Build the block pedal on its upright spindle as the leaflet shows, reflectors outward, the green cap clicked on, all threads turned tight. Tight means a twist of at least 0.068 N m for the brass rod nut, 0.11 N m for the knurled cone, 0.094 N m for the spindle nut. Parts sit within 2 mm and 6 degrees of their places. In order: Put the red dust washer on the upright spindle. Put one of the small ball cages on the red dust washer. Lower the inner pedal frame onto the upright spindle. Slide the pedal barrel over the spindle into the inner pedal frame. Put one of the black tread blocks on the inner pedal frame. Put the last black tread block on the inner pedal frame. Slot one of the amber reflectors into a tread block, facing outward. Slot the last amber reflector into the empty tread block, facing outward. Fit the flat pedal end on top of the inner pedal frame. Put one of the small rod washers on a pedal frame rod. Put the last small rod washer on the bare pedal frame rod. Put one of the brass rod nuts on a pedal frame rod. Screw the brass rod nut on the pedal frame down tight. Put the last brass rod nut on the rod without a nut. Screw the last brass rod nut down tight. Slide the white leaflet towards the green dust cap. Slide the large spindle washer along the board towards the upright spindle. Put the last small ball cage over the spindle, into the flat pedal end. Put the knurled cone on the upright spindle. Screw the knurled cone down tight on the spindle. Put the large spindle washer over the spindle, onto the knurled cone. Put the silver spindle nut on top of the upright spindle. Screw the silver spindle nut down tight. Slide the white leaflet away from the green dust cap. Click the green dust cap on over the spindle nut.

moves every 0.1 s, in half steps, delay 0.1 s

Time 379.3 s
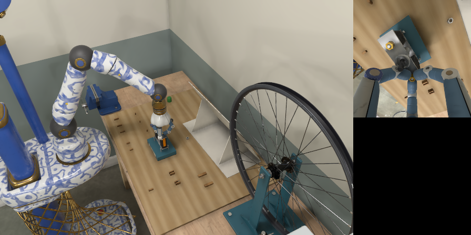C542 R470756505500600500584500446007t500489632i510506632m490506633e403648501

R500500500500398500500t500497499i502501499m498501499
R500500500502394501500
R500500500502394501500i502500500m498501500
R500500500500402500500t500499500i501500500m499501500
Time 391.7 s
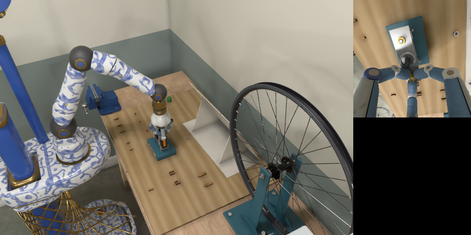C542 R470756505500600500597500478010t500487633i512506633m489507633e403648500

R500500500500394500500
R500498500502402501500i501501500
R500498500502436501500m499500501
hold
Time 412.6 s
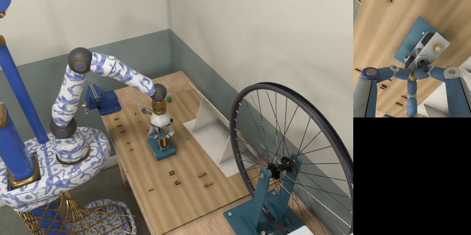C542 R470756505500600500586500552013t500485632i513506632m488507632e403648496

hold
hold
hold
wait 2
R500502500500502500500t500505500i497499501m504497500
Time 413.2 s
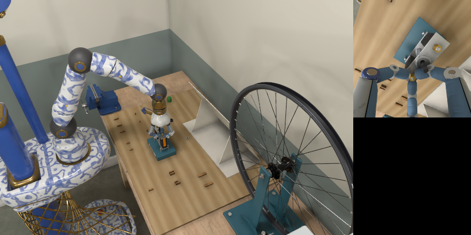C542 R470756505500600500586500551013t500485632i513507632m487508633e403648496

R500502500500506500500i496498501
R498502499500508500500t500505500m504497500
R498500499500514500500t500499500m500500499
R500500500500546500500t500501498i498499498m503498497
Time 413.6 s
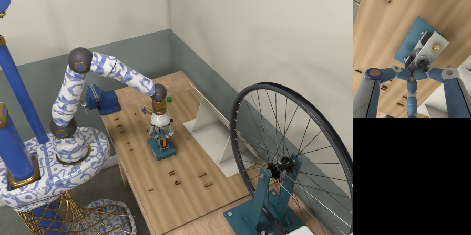C542 R470756505500600500588500547007t500489633i510506633m489506634e403648496

R500502500498582499500t500504497i495497496m506496495
R500500500497600501500t500505497i494497495m507495495
R500498500500602500500t500505497i494497495m507495495
R500500500500604500500
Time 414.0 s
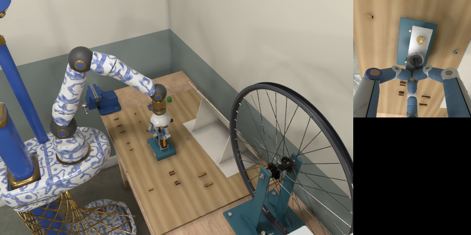C542 R470756505500600500600500500006t500489632i510505632m490506632e403648498

R500500500498598499500
R500498500498562499500m506496496
hold
Rt500504498i495498497m505496497
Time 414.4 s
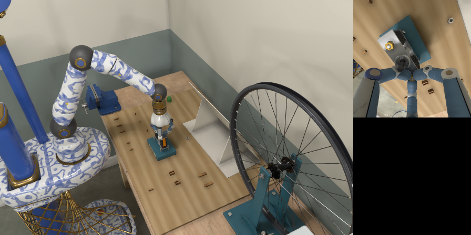C542 R470756505500600500581500441005t500490632i510505632m491506632e403648501

Rt500503499i496499498m504497498
hold
Rt500503498m504497497
Rt500502499i498499499m502498499
R500500500502496501500t500500499i500499500m501500500
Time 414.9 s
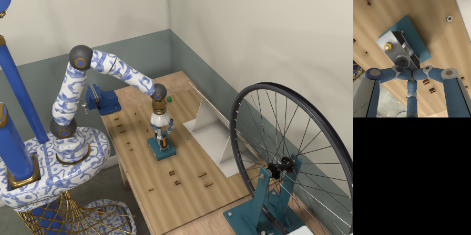C542 R470756505500600500580500440006t500489632i510505632m490506633e402648501

R500500500502472501500t500499500i501500500m499500500
R500500500500434500500t500498500i501501500m499501500
R500500500500404500500t500498500i502501499m498501499
R498500499500394500500t500497499i502501499m498502499
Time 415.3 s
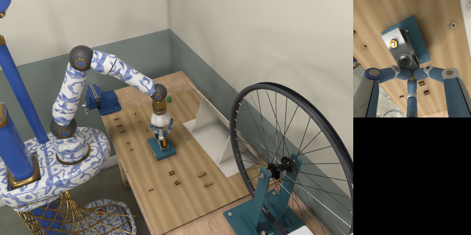C542 R470756505500600500591500460009t500488633i511506633m489506633e403648500

R500500500502394501500i502501499
R500500500502396501500t500499500
R500500500500418500500
R500500500500458500500t500500501i500500501
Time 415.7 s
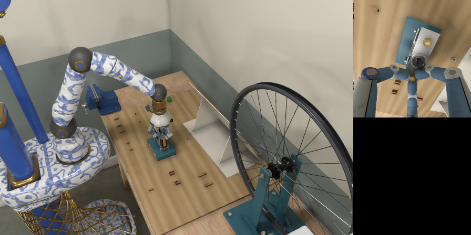C542 R470756505500600500591500542014t500485632i513507632m487508632e403648496

hold
hold
Ri501500501
R498500499500502500500t500505500i497498501m504497500
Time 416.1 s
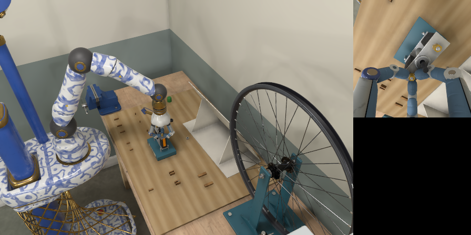C542 R470756505500600500586500551014t500485633i512507632m487508632e403648496

R498500499500504500500
R500500500500506500500t500505500i497498501
R500500500500508500500t500500499i500499500m500499500
R500500500500528500500t500502498i498498498m503498498
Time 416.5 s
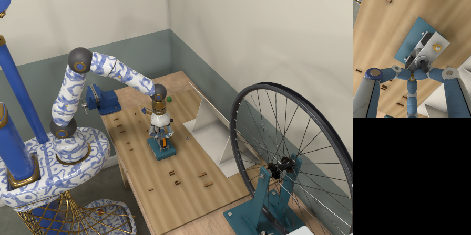C542 R470756505500600500587500549007t500489633i510506633m489506633e403648496

R500500500498566499500t500504497i495497496m506497496
R500500500498594499500t500505497i493497495m507496495
R500500500500602500500t500505497i493497495
R500500500500602500500
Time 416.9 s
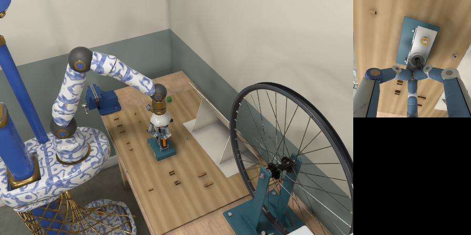C542 R470756505500600500600500510006t500490632i510505632m491506632e403648498

R500498500500604500500
R500498500498582499500
R501498498500540500500
R501500498500510500500
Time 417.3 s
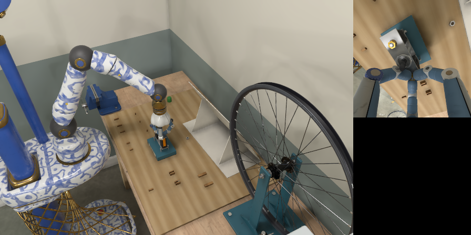C542 R470756505500600500582500443006t500490632i510505632m491506632e403648501

Rt500503497i494498496m504496496
Rt500503498i495498497m503497497
Rt500501499i498499499m502499499
R500498500500496500500t500501500i500499500m501500500
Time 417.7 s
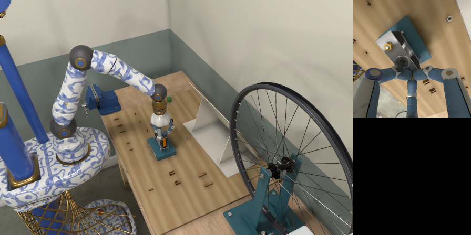C542 R470756505500600500580500440006t500489632i509505632m490506632e403648501

R500498500500472500500t500499500i501500500m500501500
R500500500500432500500t500499500i501501500m499501500
R498500499500404500500t500498500i502501500m498501500
R498500499502396501500t500498500i502501500m498501500
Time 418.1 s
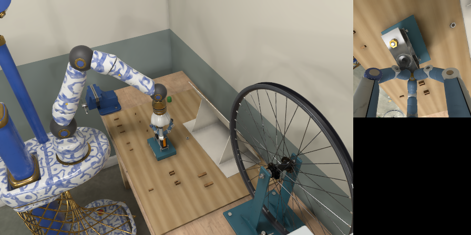C542 R470756505500600500595500468009t500488633i511506632m489507633e403648499

R500500500502394501500t500498499i502501499m498501499
R502500501502394501500
R500500500500418500500t500499500
R500500500500458500500i500500501m500500501
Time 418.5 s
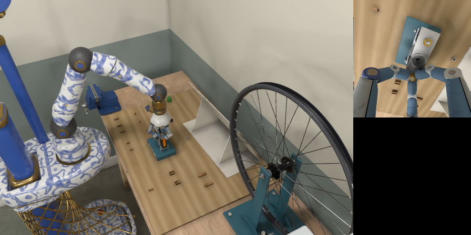C542 R470756505500600500594500535013t500486632i513507632m487508632e403648497

Rt500499501m500500501
hold
Ri501500501
R498500499500502500500t500505500i497498501m504497500
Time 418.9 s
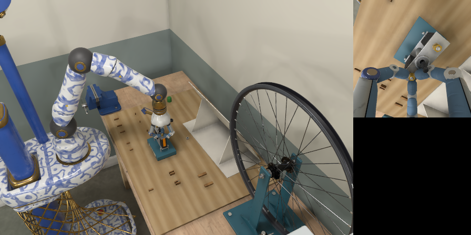C542 R470756505500600500586500552014t500485633i512508632m487508633e403648496

R498500499500504500500
R500500500500506500500t500505500i497497501m504497500
R500500500500508500500t500500499i500499500m501500500
R500500500500530500500t500502498i497498497m503498497
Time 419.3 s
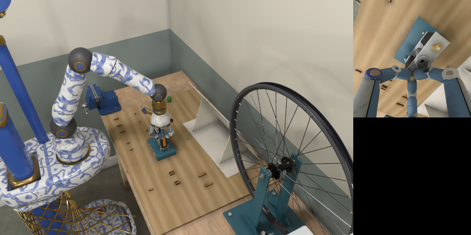C542 R470756505500600500587500549008t500489633i510506633m489506633e403648496

R500500500498566499500t500504497i495497495m506497495
R500500500498592499500t500505497i493497495m507496495
R500500500500602500500t500505497i493497495
R500498500500604500500i493497496
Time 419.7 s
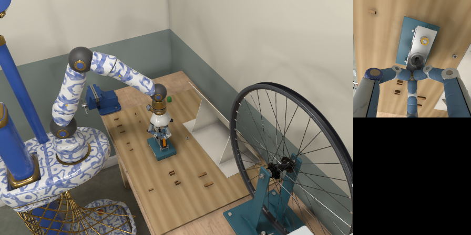C542 R470756505500600500600500501006t500489632i510505632m491506632e403648499

R500498500500604500500m506496496
R500498500500580500500
R498498499500540500500
hold
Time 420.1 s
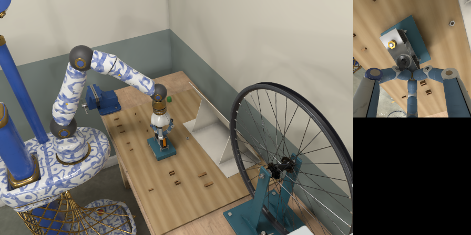C542 R470756505500600500581501441006t500489632i509505632m491506632e403648501

Rt500503497i494498496m505496496
R500500500t500503498i495498497m503497497
Rt500501499i498499499m502498499
R500498500500496500500t500501500i500499500m501500500
